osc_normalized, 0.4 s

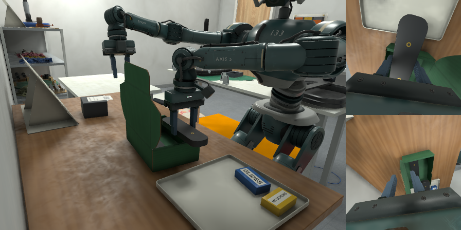R 625 -178 240, 0 26 -97, -100 0 0, 37. L 523 115 120, -2 -1 -100, 100 4 -2, 55. Base. Camera 859 675 399, -44 -83 -34, -89 46 3

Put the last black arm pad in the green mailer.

[0.000, 0.000, 0.000, 0.000, 0.000, 0.000, 0.33, 0.125, -0.631, -0.022, 0.000, -0.008, -0.046, 0.17, 0.000, 0.000, 0.000]
